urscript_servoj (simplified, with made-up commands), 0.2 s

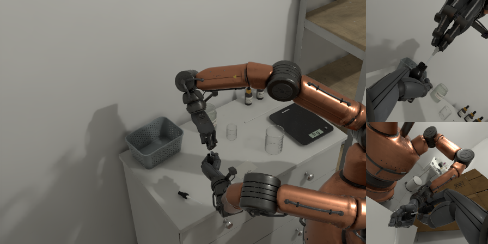R joints -14 57 -31 52 -144 -102 51, 529 -108 1107, -5 4 -100, -55 83 6, 12, tips 12 27 104, 20 52 105, 5 52 105, -8 36 47. L joints 1 69 12 99 -62 -56 86, 512 -153 1018, -17 -99 -1, -99 17 0, 0, tips 21 -54 89, 17 -34 56, 2 -30 52, -8 -29 47. Torso joints 182. Camera 318 1041 2218, 19 -73 -66, -98 -21 -5
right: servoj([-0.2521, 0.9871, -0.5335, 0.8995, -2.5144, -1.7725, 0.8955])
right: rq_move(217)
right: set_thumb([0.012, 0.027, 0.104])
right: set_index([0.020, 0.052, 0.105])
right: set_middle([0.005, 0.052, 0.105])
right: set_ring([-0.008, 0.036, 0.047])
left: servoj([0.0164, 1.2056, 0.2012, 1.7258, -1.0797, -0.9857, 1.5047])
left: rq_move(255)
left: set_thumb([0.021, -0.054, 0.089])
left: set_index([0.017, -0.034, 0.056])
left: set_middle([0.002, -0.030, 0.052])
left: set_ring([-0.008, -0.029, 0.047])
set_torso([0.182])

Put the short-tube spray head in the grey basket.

right: servoj([-0.2876, 0.9123, -0.5686, 1.0089, -2.4760, -1.6700, 0.9890])
right: rq_move(253)
right: set_thumb([0.014, 0.043, 0.098])
right: set_index([0.018, 0.045, 0.102])
right: set_middle([0.005, 0.045, 0.102])
left: set_thumb([0.023, -0.070, 0.075])
left: set_index([0.017, -0.035, 0.049])
left: set_middle([0.002, -0.034, 0.048])
left: set_ring([-0.008, -0.032, 0.044])
